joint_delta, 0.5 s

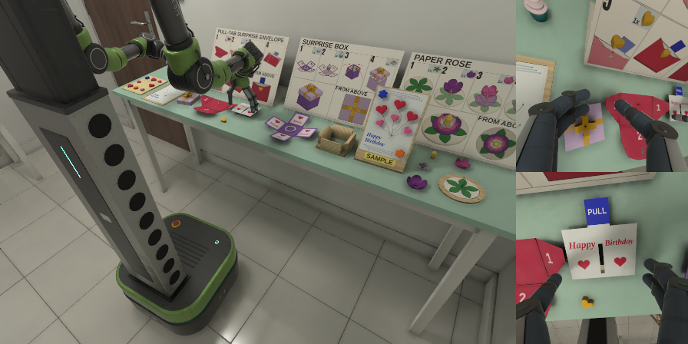R joints 0 3 83 40 -83 93, 489 -148 849, -1 0 -100, -11 -99 0, 116, tips 0 -67 146, 12 67 146, -12 66 146. L joints 12 2 85 63 -84 59, 550 166 904, 43 -31 -84, -12 -95 29, 35, tips 0 27 145, 12 -25 147, -12 -25 147. Torso joints 762. Base. Camera -461 -794 1446, 64 40 -65, 48 -87 -7

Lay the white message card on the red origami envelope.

R503498497499503494501t500499500i500500500m500500500 L500500500500500500501t500500499i500500500m500500500 B500500500
